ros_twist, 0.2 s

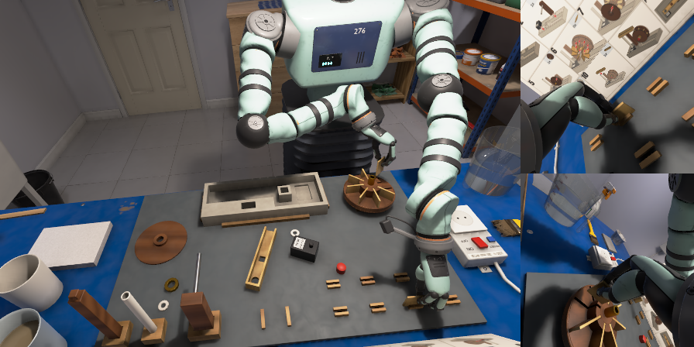R 324 72 119, 17 8 -98, 73 65 18, 0, tips 13 34 104, 17 45 106, 4 46 105. L 683 27 46, 0 0 -100, -100 1 0, 0, tips 13 -33 105, 18 -45 106, 4 -46 105. Base. Camera 934 -286 650, -75 1 -66, 7 99 -7

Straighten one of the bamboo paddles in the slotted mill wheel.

right_twist: {linear: {x: -0.001, y: 0.003, z: 0.003}, angular: {x: -0.03, y: 0.20, z: 0.04}}
right_gripper: {position: 0.000}
right_thumb: {thumb_x: 0.000, thumb_y: 0.000, thumb_z: 0.000}
right_index: {index_x: 0.000, index_y: 0.000, index_z: 0.000}
right_middle: {middle_x: 0.000, middle_y: 0.000, middle_z: 0.000}
left_twist: {linear: {x: 0.000, y: 0.000, z: 0.000}, angular: {x: 0.00, y: 0.00, z: 0.00}}
left_gripper: {position: 0.000}
left_thumb: {thumb_x: 0.000, thumb_y: 0.000, thumb_z: 0.000}
left_index: {index_x: 0.000, index_y: 0.000, index_z: 0.000}
left_middle: {middle_x: 0.000, middle_y: 0.000, middle_z: 0.000}
cmd_vel: {linear: {x: 0.000, y: 0.000}, angular: {z: 0.00}}
